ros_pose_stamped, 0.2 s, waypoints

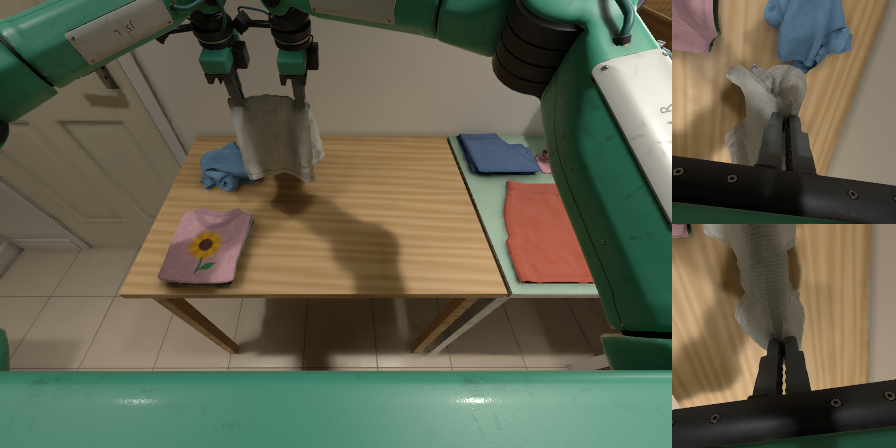R 707 77 287, 16 0 -99, 99 -2 16, 4. L 712 214 287, 17 1 -99, 99 -2 17, 5. Base. Head 0 53. Camera 132 1 601, 60 0 -80, 0 -100 0
right_pose: {position: {x: 0.7067, y: 0.0773, z: 0.2866}, orientation: {x: 0.713, y: 0.696, z: 0.060, w: 0.057}}
right_gripper: {position: 0.0043}
left_pose: {position: {x: 0.7124, y: 0.2137, z: 0.2870}, orientation: {x: 0.710, y: 0.699, z: 0.064, w: 0.057}}
left_gripper: {position: 0.0049}
base: {forward: 0.0000, left: 0.0000, turn_left: 0.000}
head: {pan: -0.001, tilt: 0.921}

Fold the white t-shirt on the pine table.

right_pose: {position: {x: 0.7061, y: 0.0784, z: 0.2868}, orientation: {x: 0.713, y: 0.696, z: 0.060, w: 0.057}}
right_gripper: {position: 0.0025}
left_pose: {position: {x: 0.7118, y: 0.2142, z: 0.2872}, orientation: {x: 0.710, y: 0.699, z: 0.064, w: 0.058}}
left_gripper: {position: 0.0029}
base: {forward: -0.0169, left: 0.0541, turn_left: 0.000}
head: {pan: -0.003, tilt: 0.921}
